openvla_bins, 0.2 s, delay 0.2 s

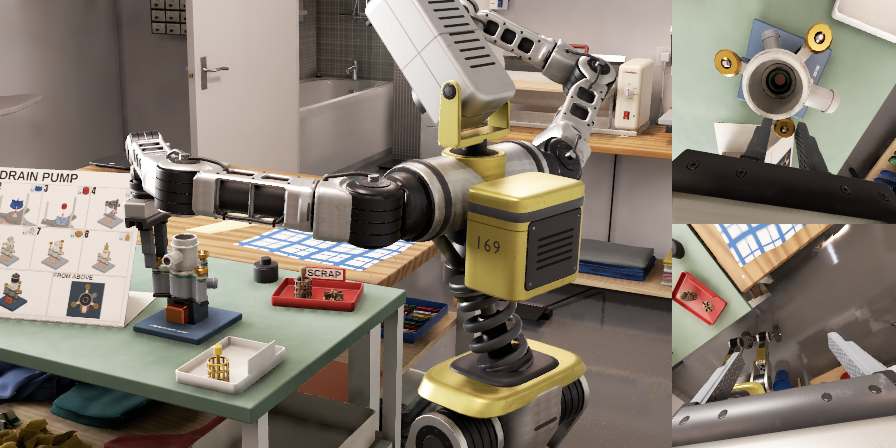R 255 -228 2060, 0 96 27, 74 -18 65, 110. L -335 64 1849, 5 96 27, -36 27 -89, 31. Base. Camera 704, 0 -96 -27

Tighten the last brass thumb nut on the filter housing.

128 128 128 128 128 128 255 128 119 125 124 43 104 72 128 128 128
